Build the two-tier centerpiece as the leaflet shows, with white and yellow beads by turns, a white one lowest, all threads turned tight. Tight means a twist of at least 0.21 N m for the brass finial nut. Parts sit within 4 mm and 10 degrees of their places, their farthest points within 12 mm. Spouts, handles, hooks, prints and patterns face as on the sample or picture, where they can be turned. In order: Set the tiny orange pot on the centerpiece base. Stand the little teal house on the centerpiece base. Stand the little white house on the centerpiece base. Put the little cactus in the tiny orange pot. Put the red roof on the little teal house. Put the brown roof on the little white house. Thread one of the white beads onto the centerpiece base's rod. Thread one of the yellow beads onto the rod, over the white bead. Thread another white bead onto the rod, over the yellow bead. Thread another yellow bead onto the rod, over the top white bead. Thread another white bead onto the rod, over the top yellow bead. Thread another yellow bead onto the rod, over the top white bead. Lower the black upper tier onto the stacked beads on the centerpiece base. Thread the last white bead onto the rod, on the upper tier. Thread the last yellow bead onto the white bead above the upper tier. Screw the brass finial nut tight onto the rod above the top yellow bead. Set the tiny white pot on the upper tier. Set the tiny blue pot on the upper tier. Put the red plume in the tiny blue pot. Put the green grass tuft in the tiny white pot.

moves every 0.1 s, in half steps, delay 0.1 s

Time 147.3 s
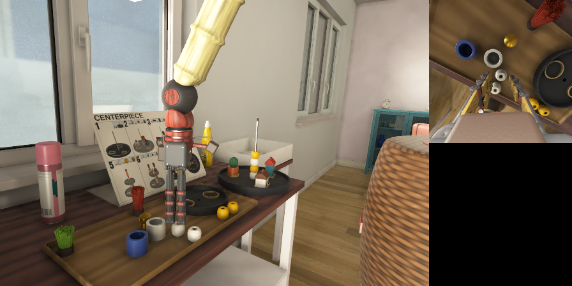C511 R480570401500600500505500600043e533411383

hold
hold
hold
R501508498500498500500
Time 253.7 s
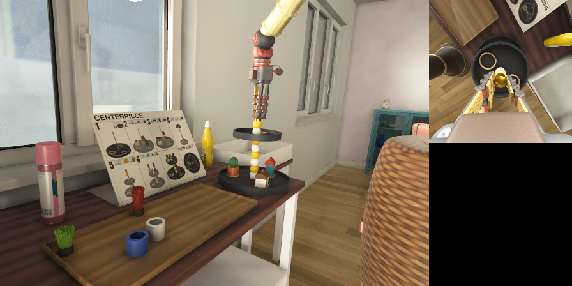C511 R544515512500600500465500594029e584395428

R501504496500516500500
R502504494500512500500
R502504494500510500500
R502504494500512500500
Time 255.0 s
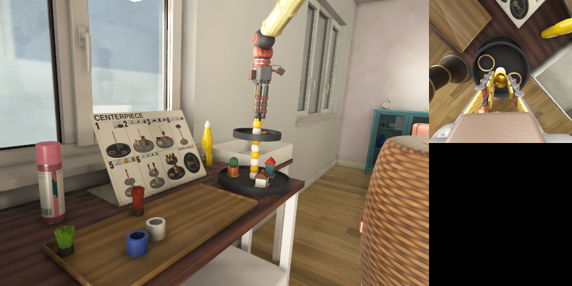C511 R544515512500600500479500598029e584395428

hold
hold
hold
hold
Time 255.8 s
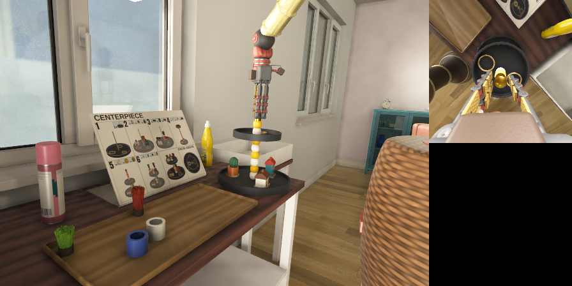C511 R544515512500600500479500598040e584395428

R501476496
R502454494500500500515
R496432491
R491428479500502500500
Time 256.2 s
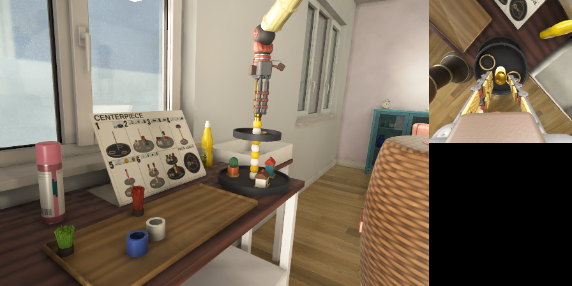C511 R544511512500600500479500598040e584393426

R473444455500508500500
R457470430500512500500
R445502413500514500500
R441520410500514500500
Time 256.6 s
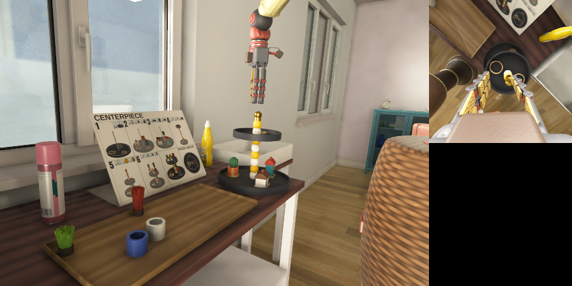C511 R537500501500600501485499599055e584386419

R444534408498514499500
R445536413498514499500
R445538413500514500500
R445540411499514502500
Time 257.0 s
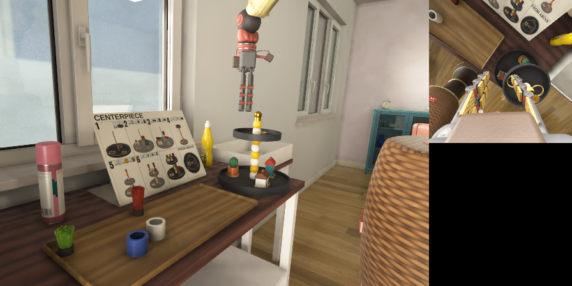C511 R524508483500600501495499600055e579384411

R446540409499514502500
R445540411498514499500
R443540412498514499500
R445542411499514502500
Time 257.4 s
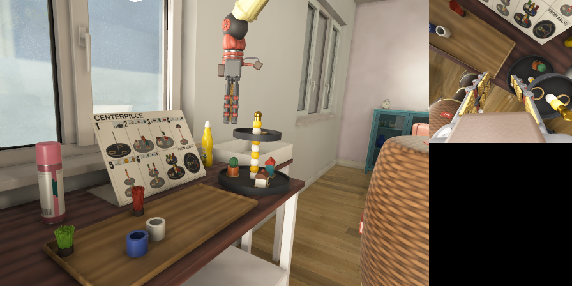C511 R512517465501600501506499600055e572385404

R445540413499514502500
R447538413499514502500
R447542413498514501500
R445542413499514502500
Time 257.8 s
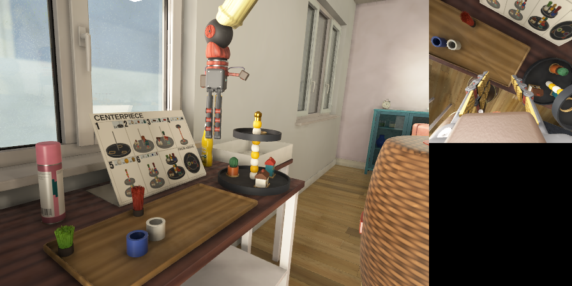C511 R501525449501600501515499599055e564387398

R444540415499514502500
R447540413498514501500
R446540415498514501500
R446540415499514502500
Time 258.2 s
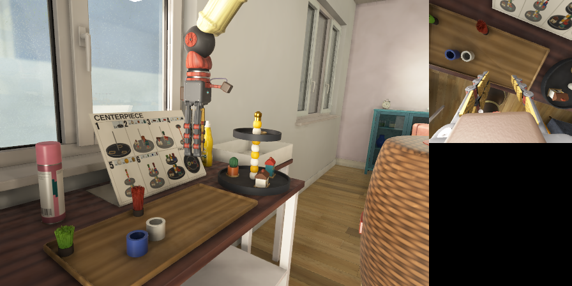C511 R487536428500600501527499596055e554392392

R446542417499514502500
R448546418499514502500
R450554423499512502500
R455564428498512501500
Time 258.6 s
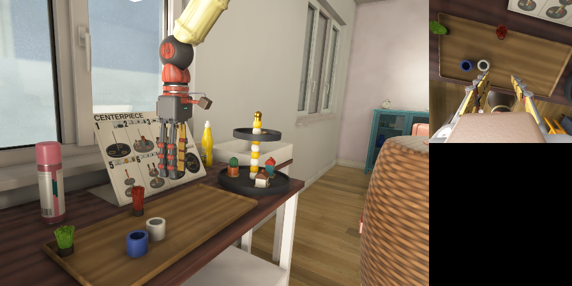C511 R475546410501600501537499593055e544399385

R462576440498510501500
R471582455499506502500
R486572474499504502500
R498552493
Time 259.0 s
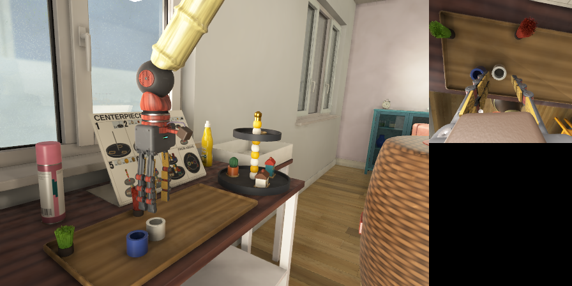C511 R467561399501600501542499591055e533411380

R503524503
hold
hold
hold
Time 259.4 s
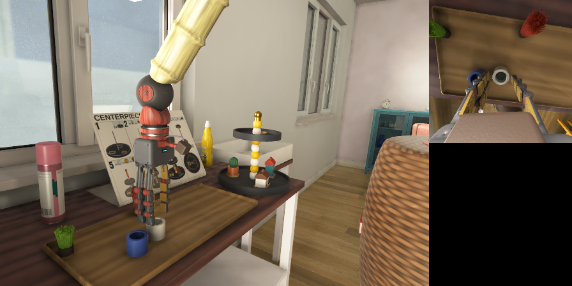C511 R466568398500600500543499590055e530416380

hold
hold
hold
R503496505
hold
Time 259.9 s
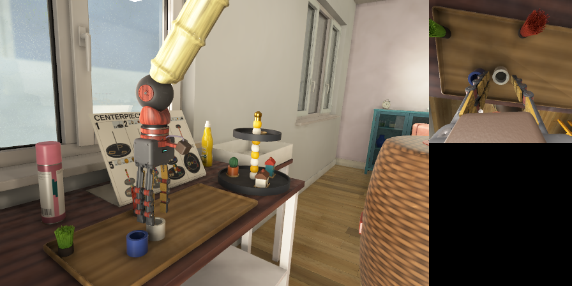C511 R466568398500600500543500590055e530416380

hold
hold
R504512499
R504528499
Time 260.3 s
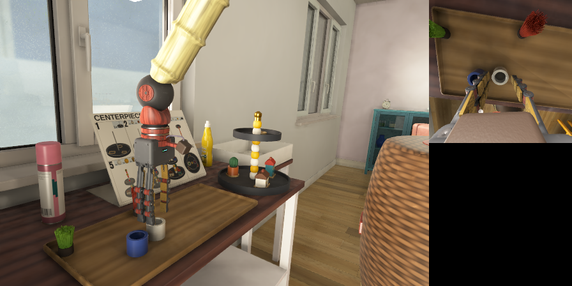C511 R466568398500600500543500590055e530416380

R504536499
R500532500
R502518501
hold
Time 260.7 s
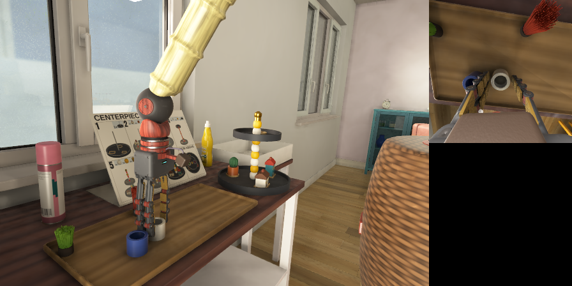C511 R466576398500600500543500590055e527421381

hold
R504496501500500500487
hold
hold
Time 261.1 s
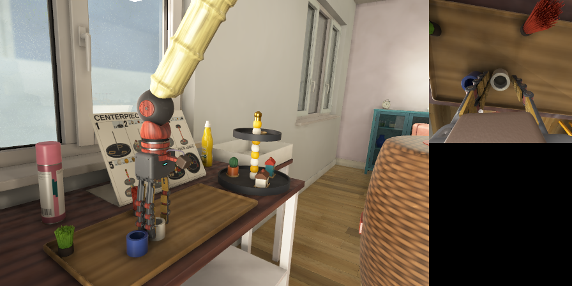C511 R467576398500600500543499590055e527422381

hold
hold
hold
hold
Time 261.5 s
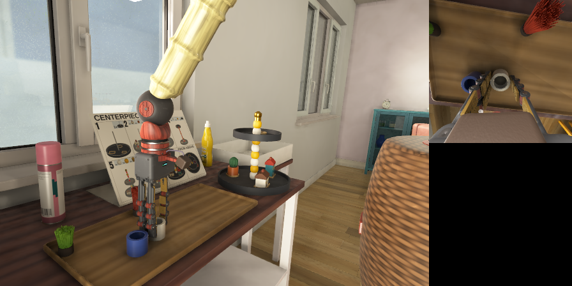C511 R466576398500600500543499590045e527422381

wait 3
R502476499
R502454501
R503428503
R510416511500504500500
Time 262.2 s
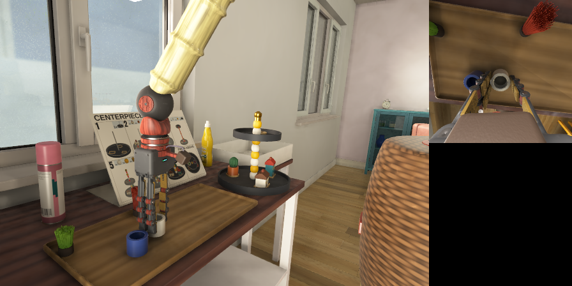C511 R466574398500600500543499590045e529419381

R521410528500514500500
R535414549498524499500
R547424564498530499500
R553436574500534500500
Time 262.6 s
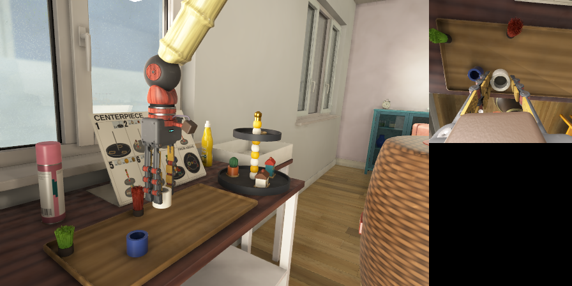C511 R469557402500600501549500587045e537406382

R556448577501536498500
R556456577501538498500
R556460577501538498500
R555462579501538498500
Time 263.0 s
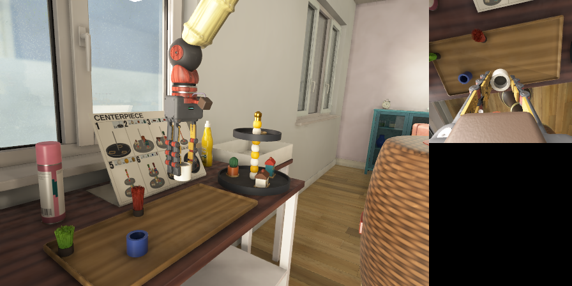C511 R482544419500600500572500570045e547397389

R555460579500538500500
R558462578500538500500
R555460579501536498500
R556462577501536498500
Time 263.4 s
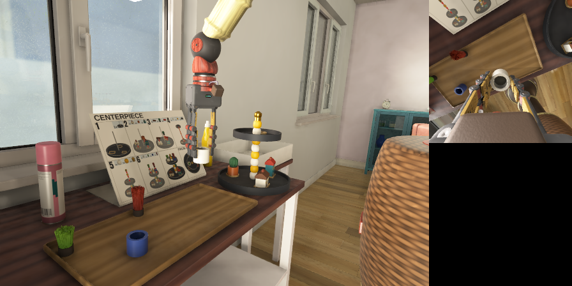C511 R492537434499600500586501550045e557392396

R555462579501538498500
R556462577502538499500
R556462577502536499500
R556462577500536500500
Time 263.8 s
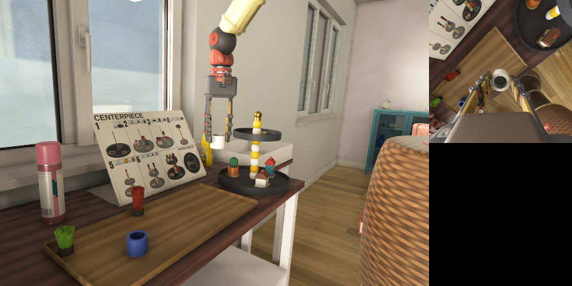C511 R505529452500600500598500521045e565389401

R556460577500538500500
R555460579501538498500
R554460577502536499500
R555462575502536499500
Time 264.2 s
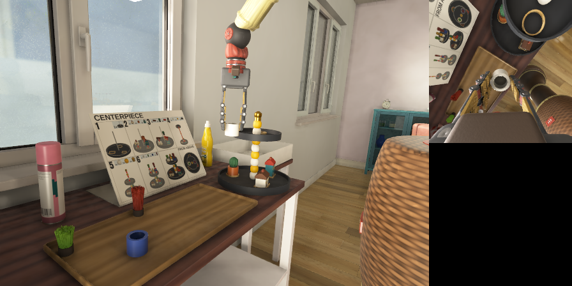C511 R517521469500600499600500494045e572387407

R555464575500536500500
R554468577500538500500
R555480575501538498500
R553490572502536499500
